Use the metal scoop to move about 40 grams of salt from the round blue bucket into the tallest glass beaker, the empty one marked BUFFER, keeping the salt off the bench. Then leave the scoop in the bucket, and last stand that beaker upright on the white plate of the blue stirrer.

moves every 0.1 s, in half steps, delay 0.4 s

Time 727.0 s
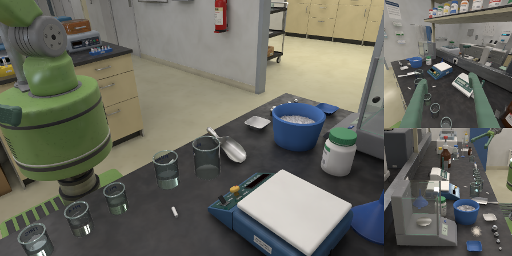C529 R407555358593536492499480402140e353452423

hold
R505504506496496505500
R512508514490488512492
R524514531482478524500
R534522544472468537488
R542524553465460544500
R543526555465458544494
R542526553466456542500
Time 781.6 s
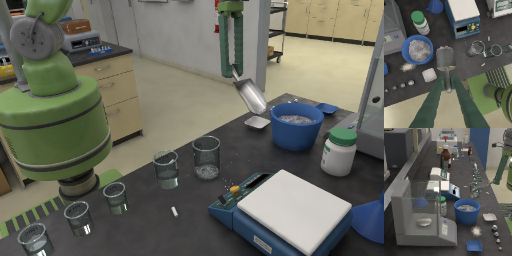C529 R530579480502598481416491446018e441457487

R545500497506468500500
R547508492508474502500
R547518483509484505500
R549528478512492508500
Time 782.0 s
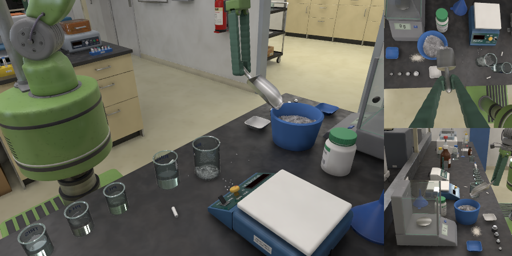C529 R539577482506599484435491424018e445460486

R548536475514500509500
R544542474513504506500
R532544479506504500500
R521544486500502494500
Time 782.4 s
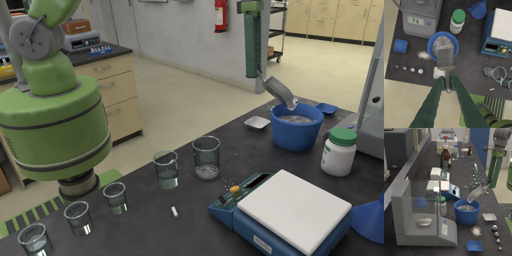C529 R549580479504600492449495414018e452467483

R513544493495500488500
R508546496492500485500
R503544497490500484500
R500540500490500484500
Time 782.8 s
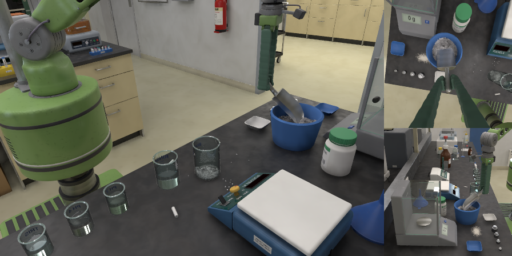C529 R558590474499600500448500415018e464483477

R499530502492500487500
R497522501493500489500
hold
R500506500498500499528
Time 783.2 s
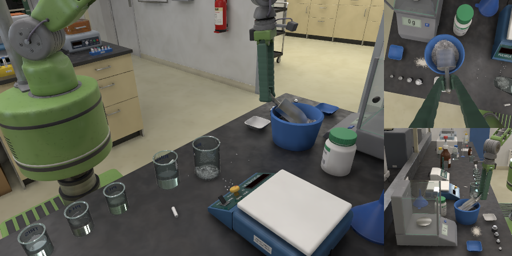C529 R559600473510599494448500415018e463480478

hold
hold
hold
hold
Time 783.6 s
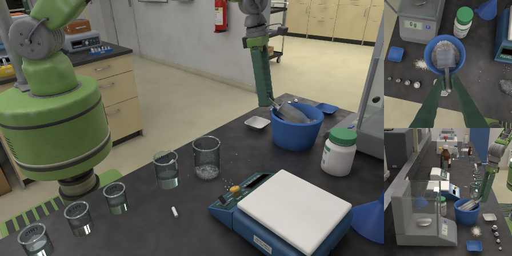C529 R559604473517598490448500414018e460477481

hold
hold
hold
hold
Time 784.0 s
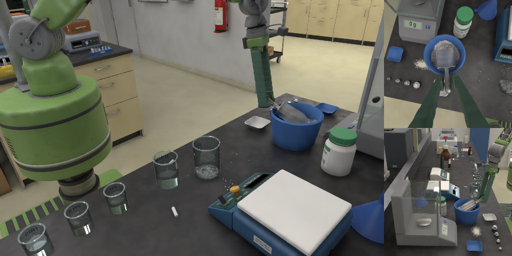C529 R559604473517598489448499414031e460477481

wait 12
R498484499
R497466501
R493444502500502500500
R488432498500506500507
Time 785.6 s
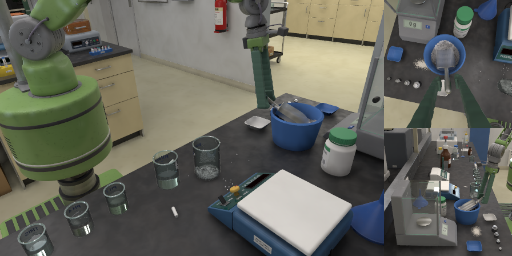C529 R559604473516598489448499415046e460477481

R479444487500514500500
R470466474498524499515
R463484463496532499500
R458494460496536501521
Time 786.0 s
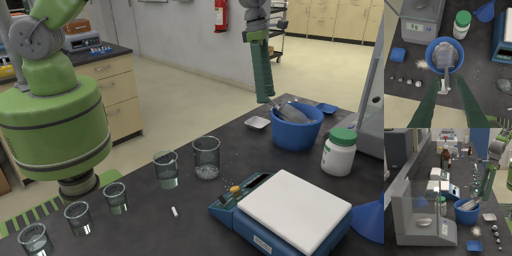C529 R558597474517598489448500415046e458474481

R455498457496536501500
R456498455494538500514
R455498457494538500500
R457498457496538501512
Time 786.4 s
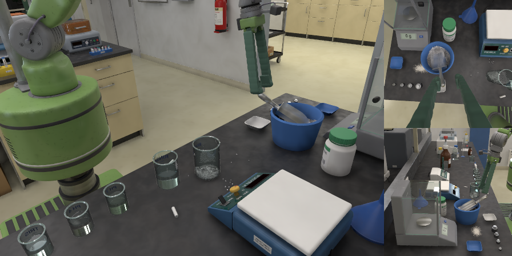C529 R552588469516598485434499425055e451466480

R455500457496538501500
R455498457496538501511
R455500457496538499500
R454506454494538498508
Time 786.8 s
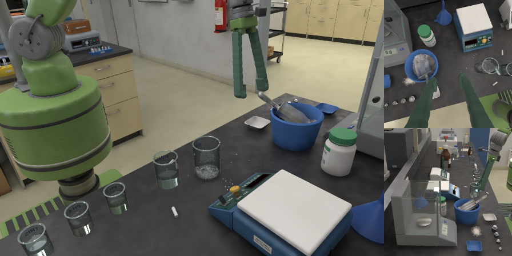C529 R542588459511597478415498447078e447462478

R452514453494536500500
R450520453496536501503
R447526448496538501500
R445530447496538501503
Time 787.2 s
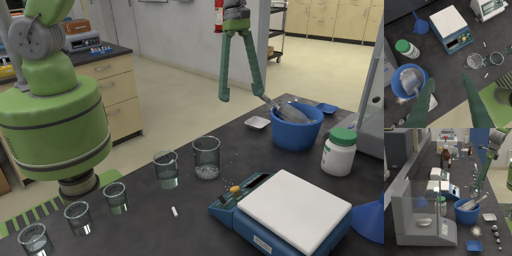C529 R532588449505596474404498474093e444459476

R445534447496538501500
R447534450494538500500
R450532451494536498500
R453528456496532499500
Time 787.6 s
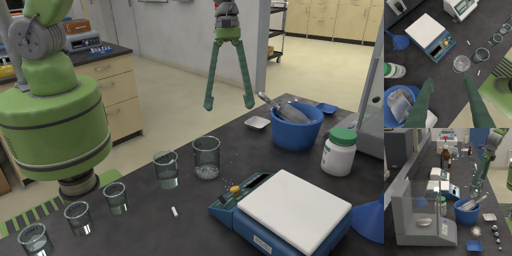C529 R520592439498595470400498502100e443459472

R467520471497522501500
R484512484497510501503
R495504494
hold
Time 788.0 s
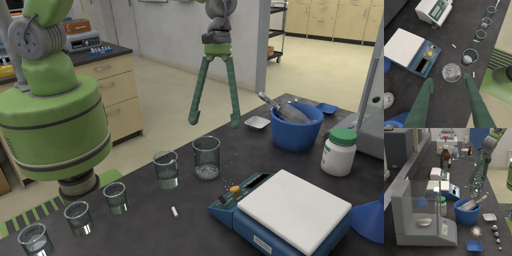C529 R508599427490594469405500531103e444460467

R500498500500500500500
hold
R500500500
hold
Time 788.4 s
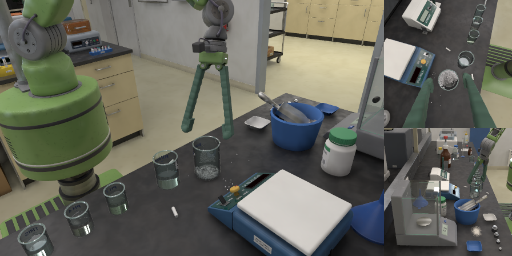C529 R504602423486594469409500541104e444461464

hold
hold
hold
hold
hold
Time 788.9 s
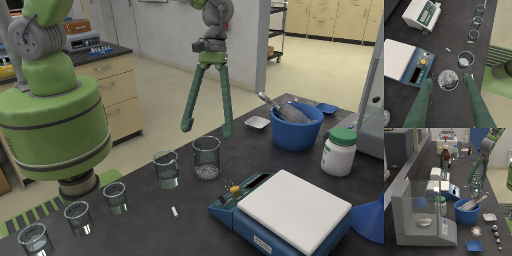C529 R504602423486594469409500541106e444461464

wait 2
R499510497
R497522495500500500497
R498538493
R497550491
R495552490
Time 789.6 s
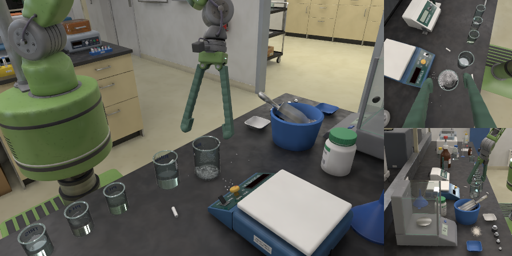C529 R504602423486594469409500541106e444461464

R495548490
R496532492
R499518496
hold
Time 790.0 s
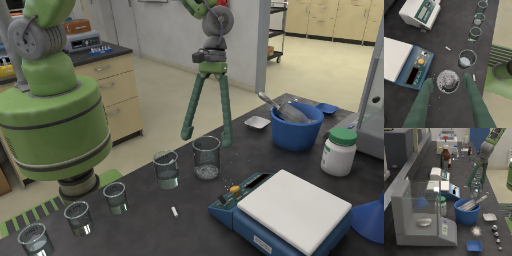C529 R503610421486594469409500541103e448464463

hold
R500500500500500500465
hold
hold
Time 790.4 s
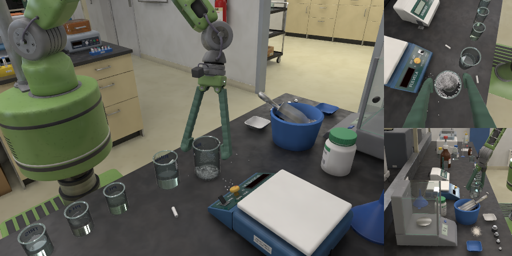C529 R502618420486594469409500541103e451468461

hold
hold
hold
hold
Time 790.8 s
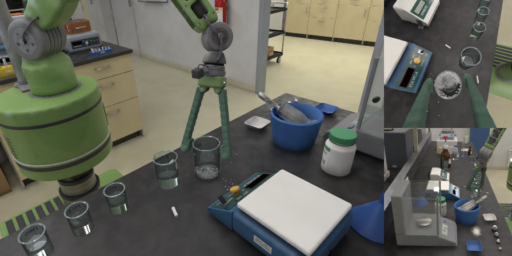C529 R502618420486594469409500541102e451468461

hold
hold
hold
hold
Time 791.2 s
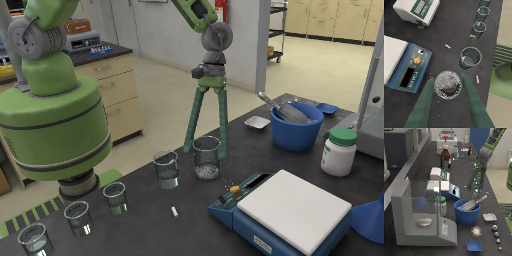C529 R502618420486594469409500541085e451468461

hold
R500484500
R500464500
R499438502
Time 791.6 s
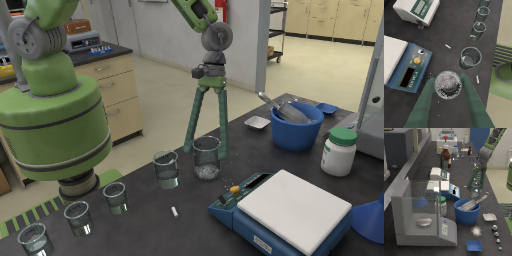C529 R502618420486594469409500541084e451468461

R497420501
R500410500
R503414497
R511426487500496500500
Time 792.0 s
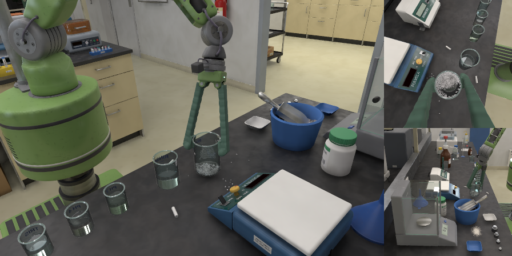C529 R502613420486594469409500541084e449466461

R520442475500492500500
R534466458499488502500
R545484443497484501500
R554498433498480499500
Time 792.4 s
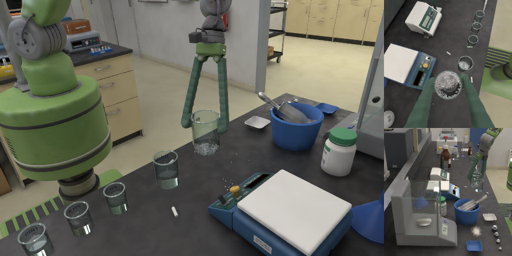C529 R503594419487594469408500540084e441458463

R556500429499478497500
R556502429499478497500
R558502430499478497500
R559502431499478497500
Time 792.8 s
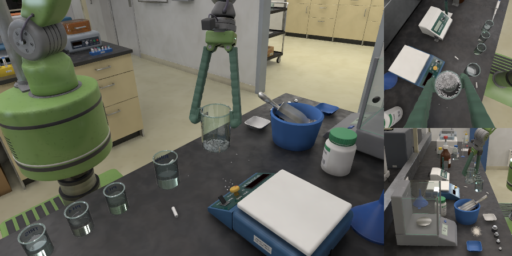C529 R511587409488594468405499530084e441458460

R558502430499478497500
R558504430499478497500
R558502428497478497500
R558502430497478497500
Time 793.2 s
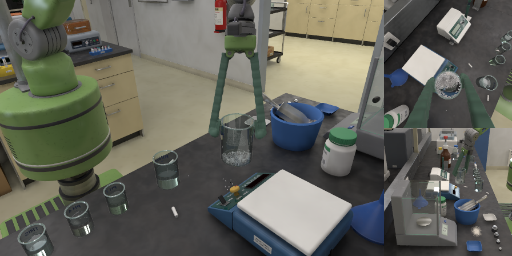C529 R523588393494594467401499514084e446466453

R556502429499478497500
R555502431499480497500
R551502436499482497500
R537500455497486497500
